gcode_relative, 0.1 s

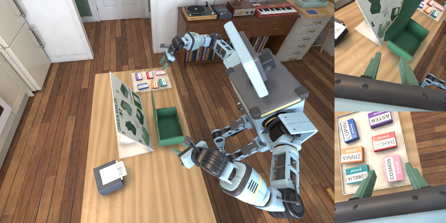R 532 -515 81, 55 3 -83, 4 -100 0, 64. L 581 246 240, 35 -66 -67, -88 -47 0, 40. Base. Camera 708 574 933, -12 -60 -79, -98 18 1

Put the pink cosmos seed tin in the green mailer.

T1 G91 G1 X5.1 Y-1.0 Z-10.4
